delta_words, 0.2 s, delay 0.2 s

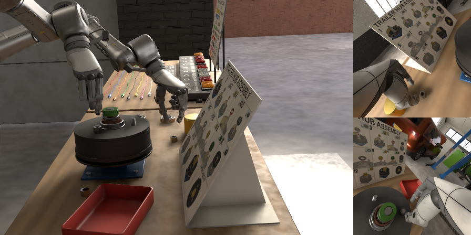R -218 298 1061, 0 100 0, 40 0 -92, 17, tips 15 27 134, 17 75 135, 7 47 80, -11 43 71. L -30 408 1293, 0 100 -1, -87 0 50, 17, tips 15 -27 134, 16 -74 135, 7 -47 80, -11 -43 71. Base. Camera 487, -1 30 95, 100 4 0

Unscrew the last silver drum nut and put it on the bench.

R down 1 near 2 tipaway 0 close 1i500499500m500500500r500500500 L right 0 tipaway 0 open 1t500500500i500500500m500500500r500500500 B500500500
